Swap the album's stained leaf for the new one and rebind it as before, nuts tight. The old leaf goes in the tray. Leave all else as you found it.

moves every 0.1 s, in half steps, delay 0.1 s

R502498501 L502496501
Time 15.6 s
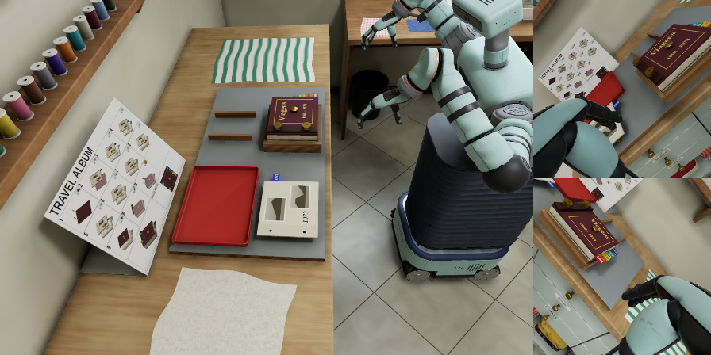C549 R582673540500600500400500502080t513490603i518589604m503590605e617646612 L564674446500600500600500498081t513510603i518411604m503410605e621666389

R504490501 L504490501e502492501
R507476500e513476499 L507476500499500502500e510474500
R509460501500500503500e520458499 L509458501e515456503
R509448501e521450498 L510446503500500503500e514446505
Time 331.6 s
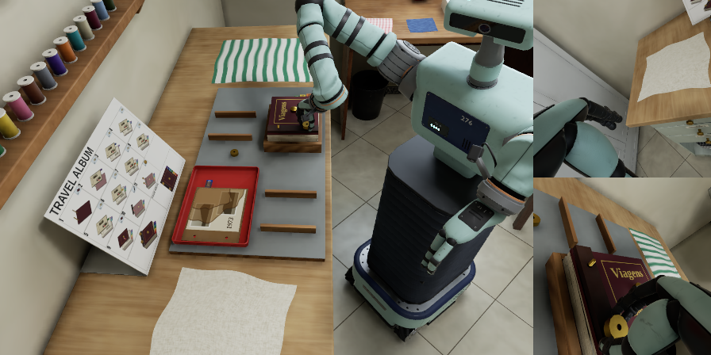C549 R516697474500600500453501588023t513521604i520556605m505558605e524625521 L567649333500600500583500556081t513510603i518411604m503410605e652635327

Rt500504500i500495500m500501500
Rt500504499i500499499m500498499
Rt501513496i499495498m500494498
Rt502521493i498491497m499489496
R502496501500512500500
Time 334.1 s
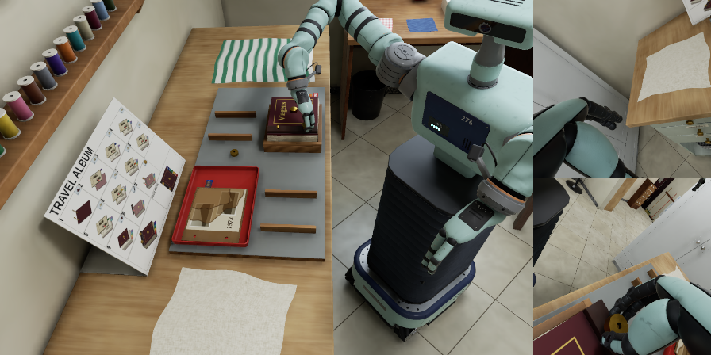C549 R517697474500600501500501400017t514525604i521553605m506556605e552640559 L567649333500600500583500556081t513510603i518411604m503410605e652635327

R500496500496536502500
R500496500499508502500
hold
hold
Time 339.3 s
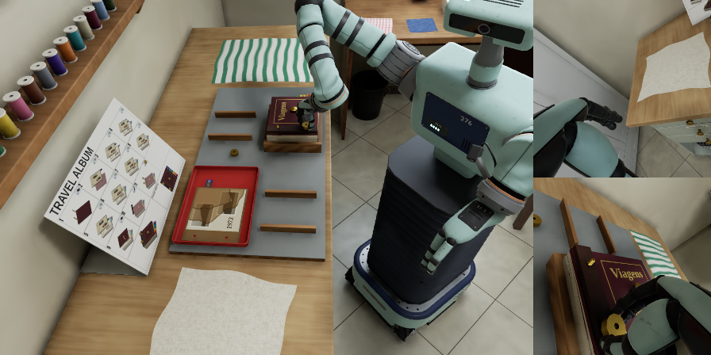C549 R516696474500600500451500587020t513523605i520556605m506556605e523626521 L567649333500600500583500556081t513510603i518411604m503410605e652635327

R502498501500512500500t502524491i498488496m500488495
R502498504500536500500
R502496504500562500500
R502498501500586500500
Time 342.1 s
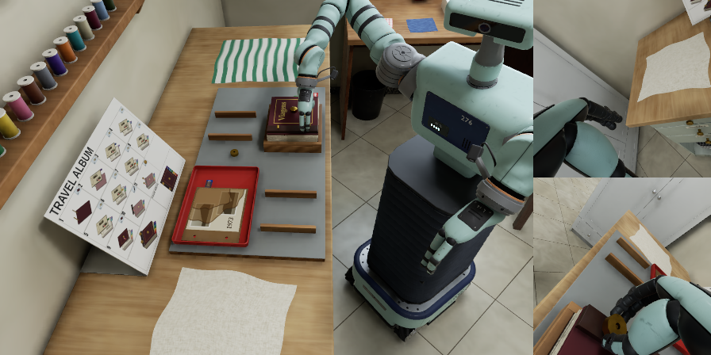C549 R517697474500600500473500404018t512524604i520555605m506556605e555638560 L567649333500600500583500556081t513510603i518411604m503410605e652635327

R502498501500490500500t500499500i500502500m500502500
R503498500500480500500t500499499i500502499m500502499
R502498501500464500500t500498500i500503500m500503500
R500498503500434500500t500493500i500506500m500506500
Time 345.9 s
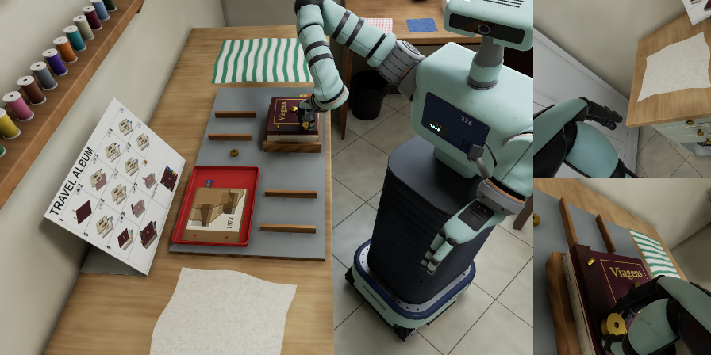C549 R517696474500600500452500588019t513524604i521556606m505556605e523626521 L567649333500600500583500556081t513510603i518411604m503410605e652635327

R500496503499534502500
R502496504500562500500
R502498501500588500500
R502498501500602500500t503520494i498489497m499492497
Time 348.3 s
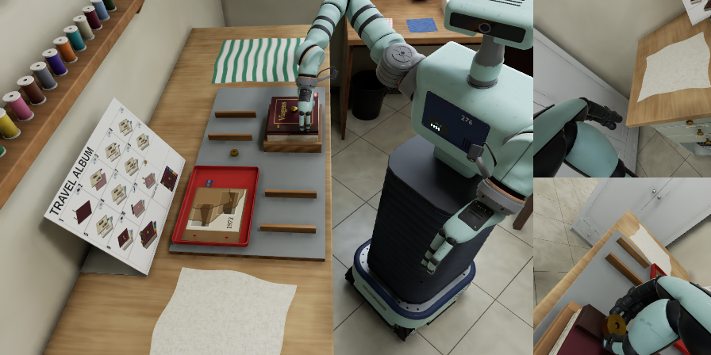C549 R517697474500600500472500404018t512524604i521555606m505555605e556638560 L567649333500600500583500556081t513510603i518411604m503410605e652635327

Rt502509498i499494499m500497499
R504498501500498500500t500501500i501500500m501500500
R504498501500496500500t500499500i500501500m500501500
R504498501500492500500i500502500m500501500
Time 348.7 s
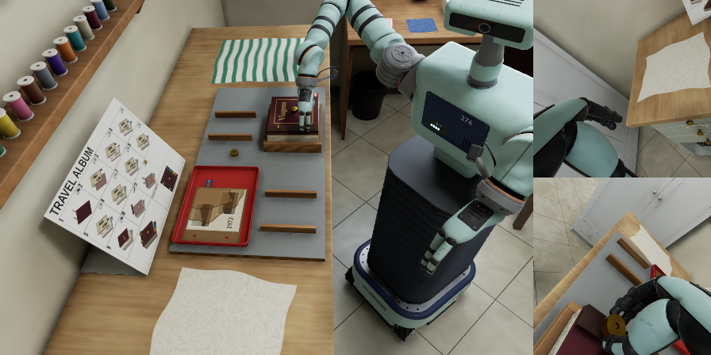C549 R517697474499600500474499404020t511523605i521556606m505555605e556638560 L567649333500600500583500556081t513510603i518411604m503410605e652635327

R504498501500484500500t500499500i499502500m500502500
R503496500500474500500t500498500i500503500m500502500
R503498500502450501500t501492500i500507500m500508500
R502498501502418501500i500506500m500507500
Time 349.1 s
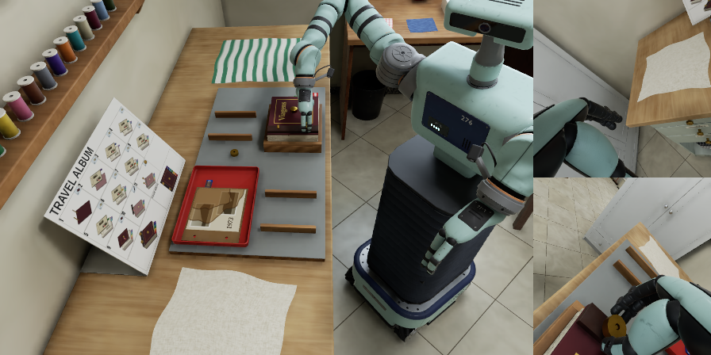C549 R517697474499600500497500400028t511519605i521560606m505560605e552638559 L567649333500600500583500556081t513510603i518411604m503410605e652635327

R500498500500400500500t501495500i499503500m500504500
R500498500500394500500t501499500
R502498501502392501500
R503496500503392500500i500500499
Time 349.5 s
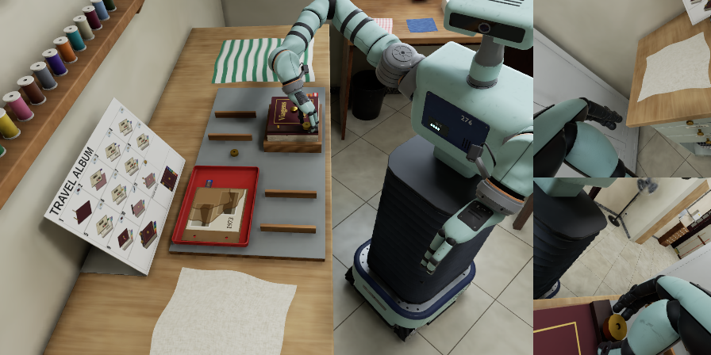C549 R517697474499600499570500429036t513515605i520563606m505564605e537640549 L567649333500600500583500556081t513510603i518411604m503410605e652635327

R503496500503392500500e429504430
R503498500502392501500
R503498500502392501500
R502498501503392502500e456492430
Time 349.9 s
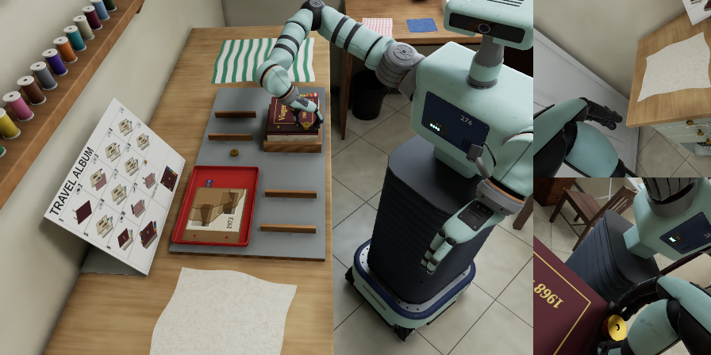C549 R517697474500600499600500503036t513515605i520563605m505564605e524641535 L567649333500600500583500556081t513510603i518411604m503410605e652635327

R502496501503392502500
R502496501503392502500
R503498500503394502500e485468445
R502498501502394501500
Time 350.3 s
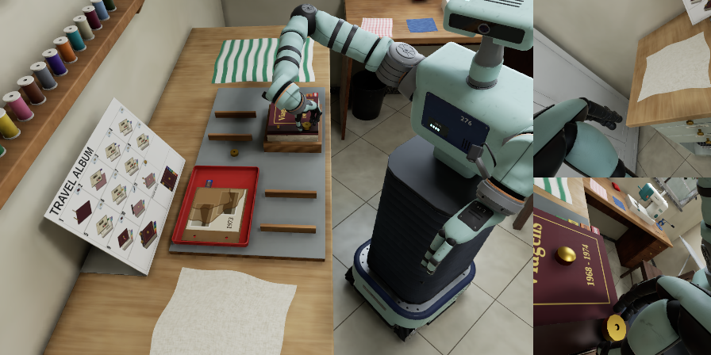C549 R517697474500600499572501569036t513515605i520563605m505564605e520638526 L567649333500600500583500556081t513510603i518411604m503410605e652635327

R500496500500392503500
R502496501500392503500
R502496501502392501500
R502498501502392501500
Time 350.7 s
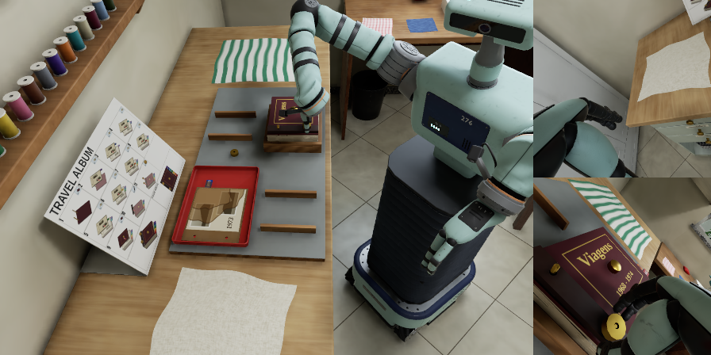C549 R517697474500600500487500599036t513515605i520563605m505564605e521628519 L567649333500600500583500556081t513510603i518411604m503410605e652635327

R502498501502418501500
R502496501500464500500
hold
R500498503500500500500
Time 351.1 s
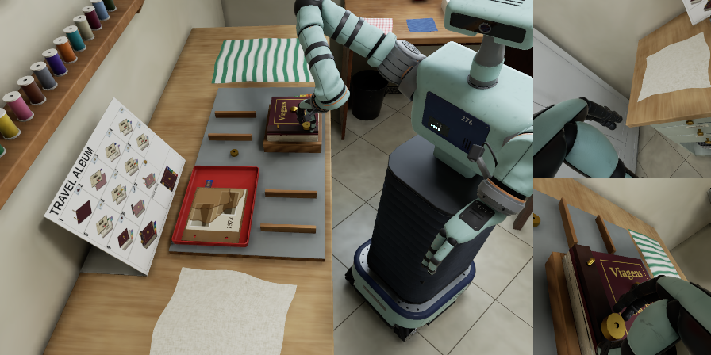C549 R517697474499600500452500588036t513515605i520563605m505564605e523627521 L567649333500600500583500556081t513510603i518411604m503410605e652635327

hold
R502498501
Rt500505500i500496500m500495500
hold
Rt500505500i500496500m500495500
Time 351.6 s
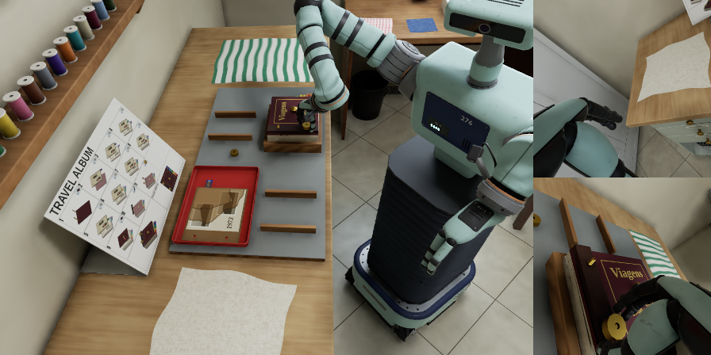C549 R517697474499600500452499588034t513516605i520563605m505563605e523627521 L567649333500600500583500556081t513510603i518411604m503410605e652635327

Rt500505500i500496500m500495500
Rt500504500i500496500m500495500
Rt500504500i500496500m500495500
Rt500499500i500496500m501500500
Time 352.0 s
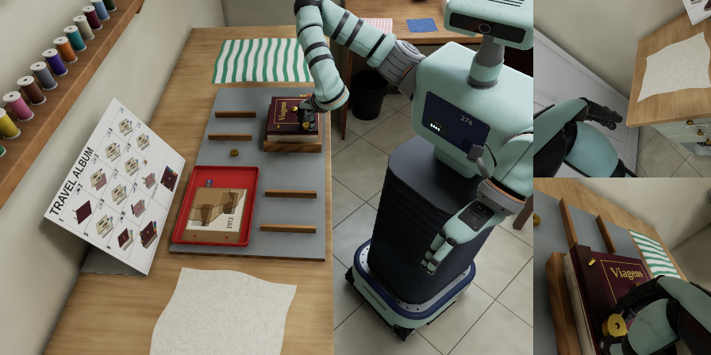C549 R517697474499600500452499588022t513522605i520557605m505556605e523627521 L567649333500600500583500556081t513510603i518411604m503410605e652635327

Rt500505499i500499500m500498499
Rt501515495i499495498m500493497
Rt502522493i498492498m499490496
R502496501500512500500t501517495i499493498m500492497
R502496501498534499500i499492498m500492497
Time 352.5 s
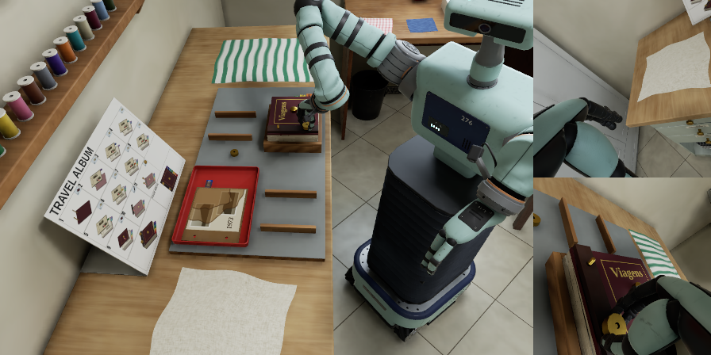C549 R517697474500600500455499589019t512524604i520556605m505555605e522627521 L567649333500600500583500556081t513510603i518411604m503410605e652635327

R500496503498562499500t502516495
R500498503500592500500
R502498501500608500500t504518494m500491497
R500496503500612500500t505520493i498491497m499490496
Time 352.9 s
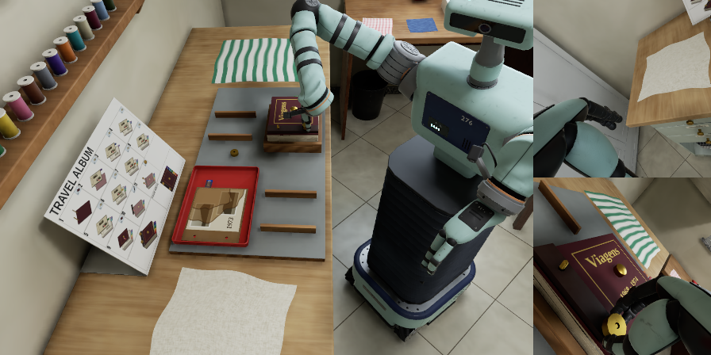C549 R517697474500600500518500598018t511524604i520555605m505555605e519631519 L567649333500600500583500556081t513510603i518411604m503410605e652635327

R502498504500612500500t506522492i498490497m499489496
R502498504498612499500t506523491m499489495
R502496504497612500500i498490497e512526545
R502498504500610500500
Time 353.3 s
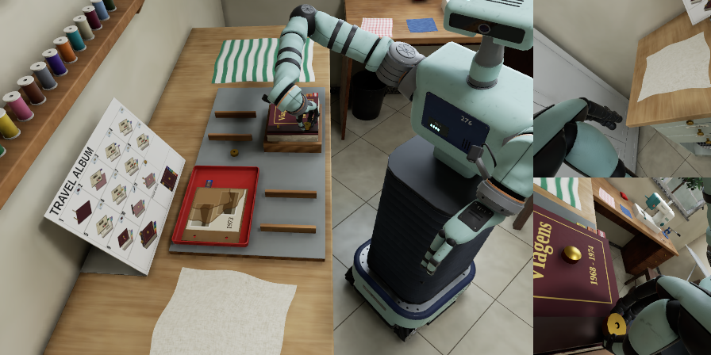C549 R517697474500600500581500559017t511524604i520555605m504554605e519638524 L567649333500600500583500556081t513510603i518411604m503410605e652635327

R503498502500612500500
R503498502499612502500
R505496503497612500500
R505496503497612500500
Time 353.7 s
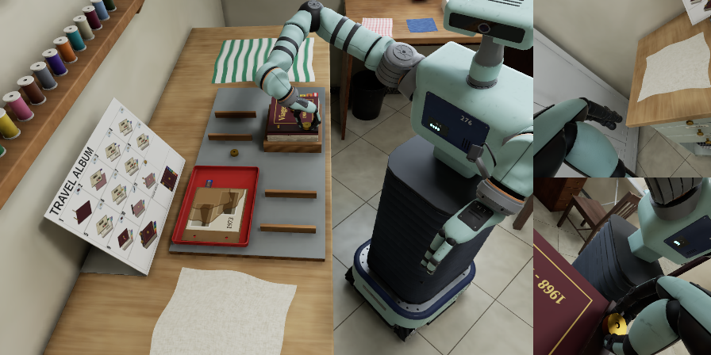C549 R516697474500600500594501467017t510525604i520555605m504554605e529641541 L567649333500600500583500556081t513510603i518411604m503410605e652635327

R503498502498612499500
R504498501498614499500t508523492
R504496501499614502500
R504496501499614502500e576498549
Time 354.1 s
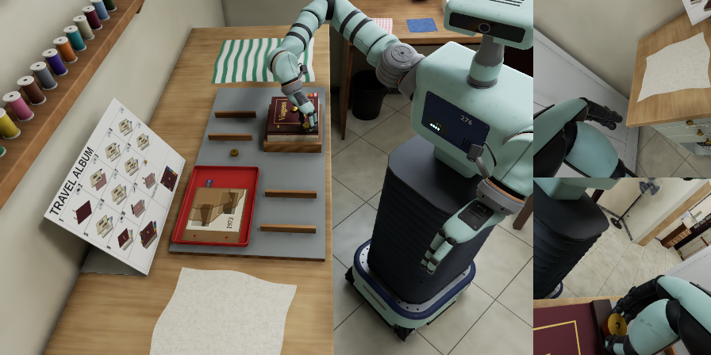C549 R517697474500600501546501411017t509525604i520555605m504554605e540639552 L567649333500600500583500556081t513510603i518411604m503410605e652635327

R504496501497602500500t510523492i499489497m500489496
R503496500496580502500
R504496498499552502500
R504496498499522502500
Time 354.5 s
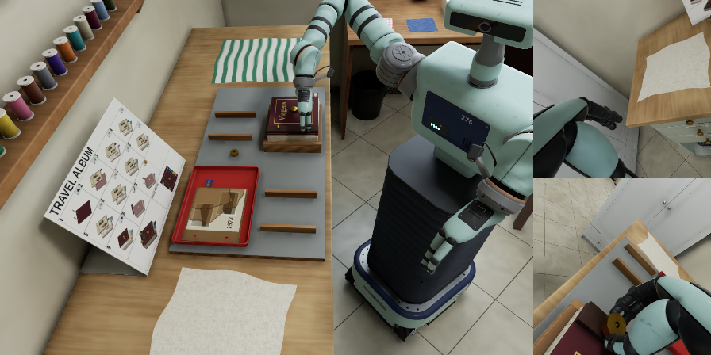C549 R516697475500600500478500402017t510525604i521555605m505554605e554638560 L567649333500600500583500556081t513510603i518411604m503410605e652635327

hold
Rt511523491i497489496
hold
Rt506512497i498495498m500495498
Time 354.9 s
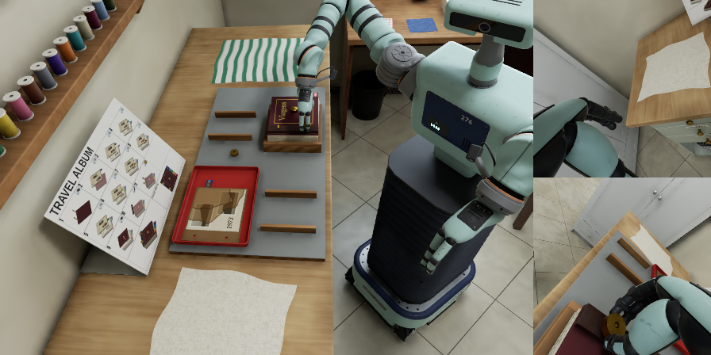C549 R516697474500600500473500404017t510525604i521555605m505554605e555638560 L567649333500600500583500556081t513510603i518411604m503410605e652635327

Rt499500500i501500500m500500501
R506496499500498500500t500499500i501501500m500501500
R504498501500494500500t500499500i501501500m500502500
R503498500500484500500t501499500i500502500m500502499
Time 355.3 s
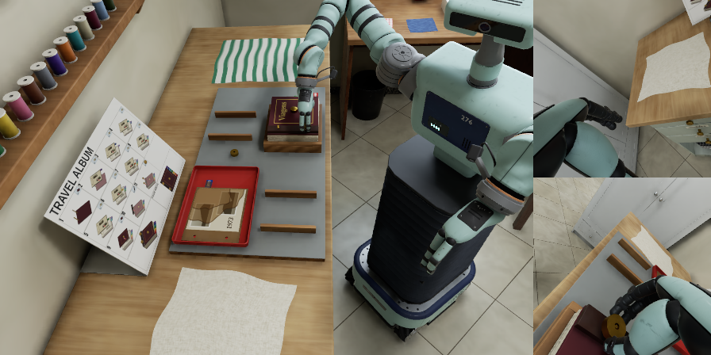C549 R517697474500600499475500403020t508522604i521556605m505555606e555638560 L567649333500600500583500556081t513510603i518411604m503410605e652635327

R503496500500474500500t501498500i500503500m500503500
R502498501502452501500t503492500i500507500m500507500
R503498500502424501500i499506500
R501498498500408500500t503495500
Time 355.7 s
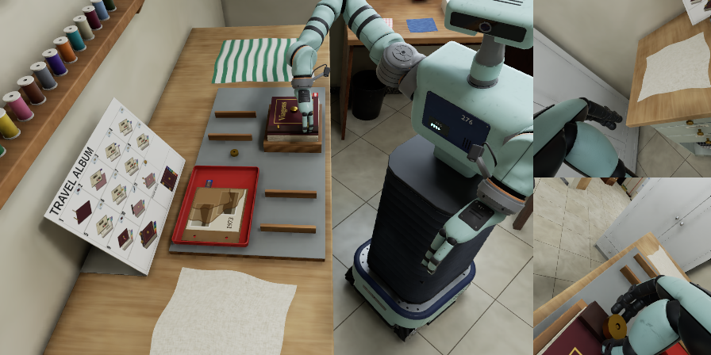C549 R517697474500600500513500401033t511516605i521562605m505562605e549639557 L567649333500600500583500556081t513510603i518411604m503410605e652635327

R500498497500402500500t502499500
R501496498500424500500m501500500
R503496500500464500500
hold
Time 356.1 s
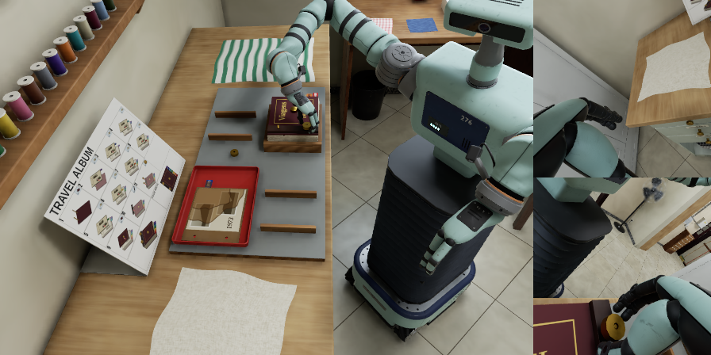C549 R516697474500600500562500422035t513515605i520563605m505563605e539640551 L566649333500600500583500556081t513510603i518411604m503410605e652635327

hold
hold
Rt500505500i500496500m500495500
hold
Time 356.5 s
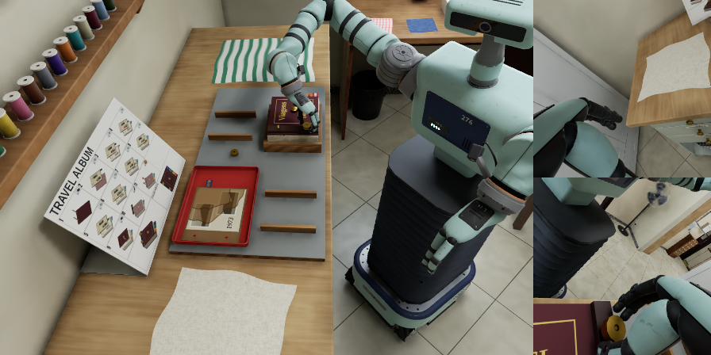C549 R517697474500600500562500422035t513515605i520563605m506563605e539640550 L567649333500600500583500556081t513510603i518411604m503410605e652634327

Rt500505500i500496500m500495500
Rt500505500i500496500m500495500
Rt500504500i500496500m500495500
Rt500499500i500496500m500495500
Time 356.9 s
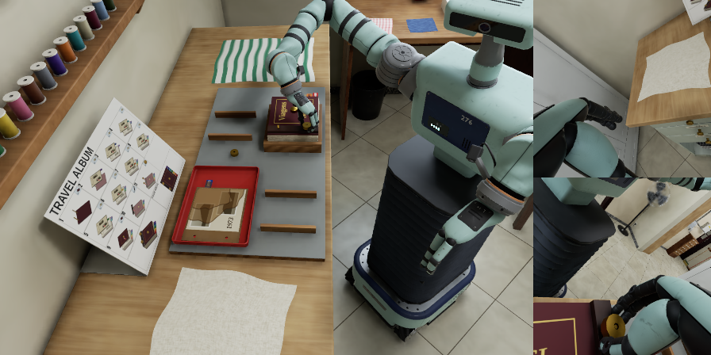C549 R517697474500600500562500422023t513521605i520557605m506555605e539640550 L567649333500600500583500556081t513510603i518411604m503410605e652635327

Ri500496500m500495500
Ri500496501m499500500
Ri500496500m500501499
Rt501507499i499499500m500496499
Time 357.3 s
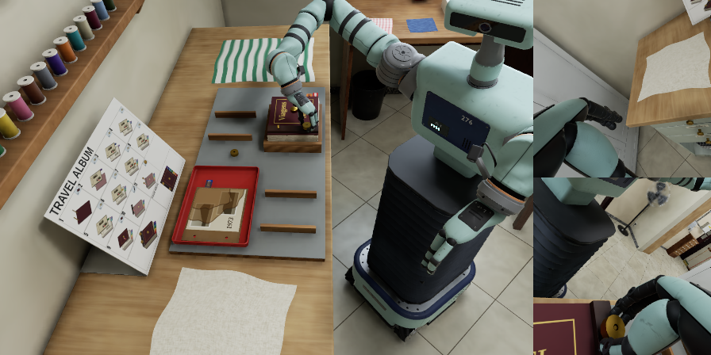C549 R517697474500600500562500422022t512519605i520554606m505554606e539640550 L567649333500600500583500556081t513510603i518411604m503410605e652635327

Rt501516496i499495497m500492497
Rm499492497
R502496501500514500500t502516495i499492497m499491496
R503496500500540500500t502516496
R503496500500556500500
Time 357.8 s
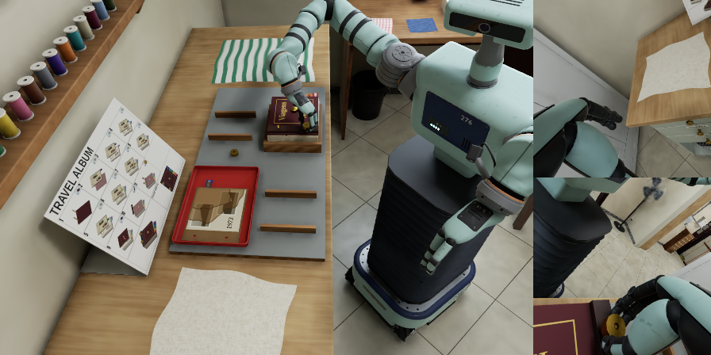C549 R517697474500600500555500416018t512522604i521554605m505552605e540640551 L567649333500600500583500556081t513510603i518411604m503410605e652635327

R503496500500560500500t504517495i498492498m500491496
R503496500499546502500t506520494i498492498m500489496e531504522
R502496501499522502500t509523493i498491497m499488495
Rt510524492m499487494
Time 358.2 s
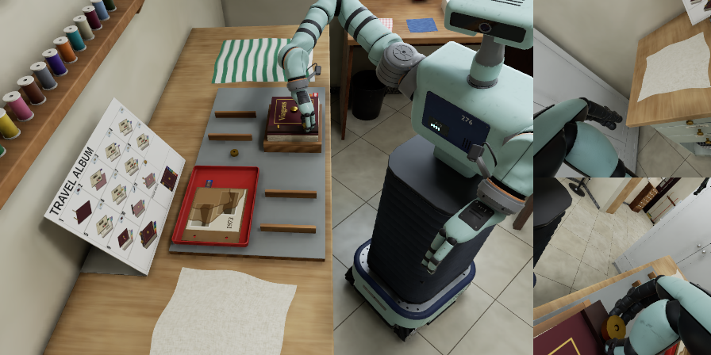C549 R517697474500600500520500402017t507522604i520552605m506553605e548640557 L567649333500600500583500556081t513510603i518411604m503410605e652635327

Rt511523492
hold
R502496501500502500500t506512497i499495498m499493497
Rt499500500i500499500m499500500
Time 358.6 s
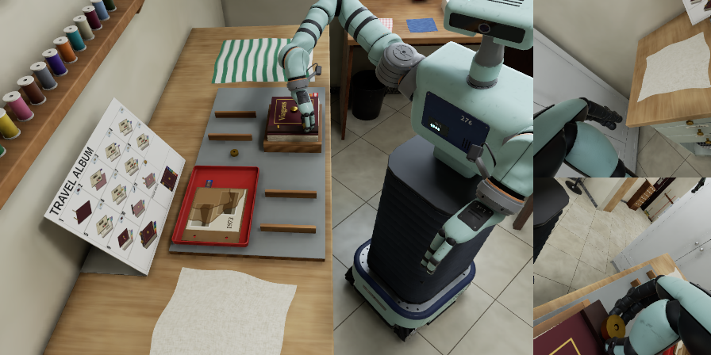C549 R517697474500600500520500402017t507522604i521552605m506553605e548639557 L567649333500600500583500556081t513510603i518411604m503410605e652635327

Rt499499500i500501500m500501500
R503496500500502500500t500499500i500502500m500501500
Rt501498500i500502500m500502500
R502496501500502500500t501498500i500503500m500503500
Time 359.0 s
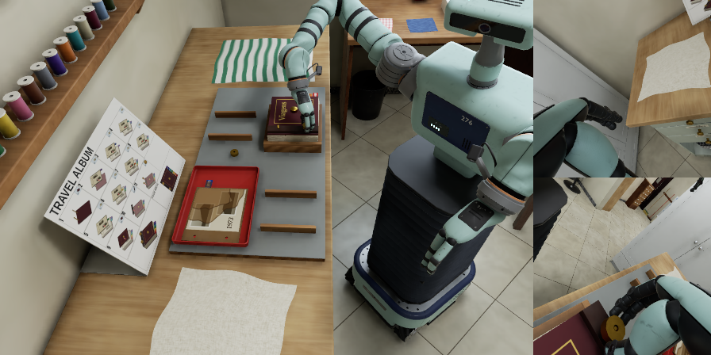C549 R517697474500600500519500402022t506520604i521554605m505555606e548639557 L567649333500600500583500556081t513510603i518411604m503410605e652635327

R502486501t503492500i500509500m500509500
R503472502t504494500i499508500
R487466501500498500500t504497500i499506500
R458466497t503500500
